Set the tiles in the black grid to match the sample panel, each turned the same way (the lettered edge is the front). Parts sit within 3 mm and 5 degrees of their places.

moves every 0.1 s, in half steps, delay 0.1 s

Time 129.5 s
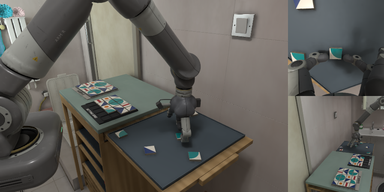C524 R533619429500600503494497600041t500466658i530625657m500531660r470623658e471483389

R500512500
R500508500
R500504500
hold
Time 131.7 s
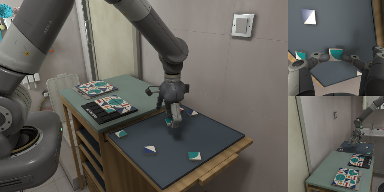C524 R518606437500600503481497598032t500470658i530613666m500525660r470616664e457473388

R409500546500480502500r500497502
R410498549502478500500
R410500549502478500500e465486516
R410500549501478502500e467488519
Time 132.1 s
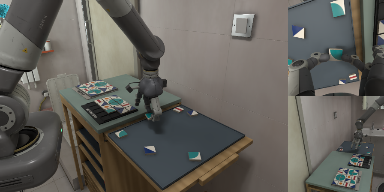C524 R498606448499600504464496593032t500470658i530613666m500525660r470613666e449469392

R410500549501478502500e472492516
R410500549500480500500
R410500549500480500500
R411502547501480502500
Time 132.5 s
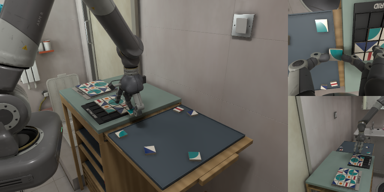C524 R478606459498600503450496586032t500470658i530613666m500525660r470613666e443468396

R422508541501484502500
R436518534
R455522524
R477522511
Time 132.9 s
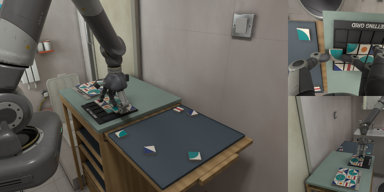C524 R462609467497600504442496581032t500470658i530613666m500525660r470613666e441469401

R491516502
R498508500
R500502500
hold
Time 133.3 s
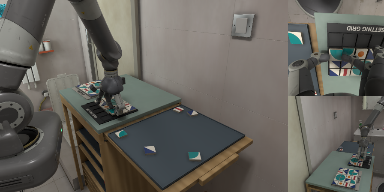C524 R460612468497600504442495581032t500470658i530613666m500525660r470613666e442470402

hold
R500500500500498500500
hold
hold
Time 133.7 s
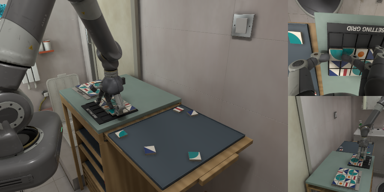C524 R460612468497600504441495581032t500470658i530613666m500525660r470613666e442470402

R500504500
R500510500
R500514500
R500512500
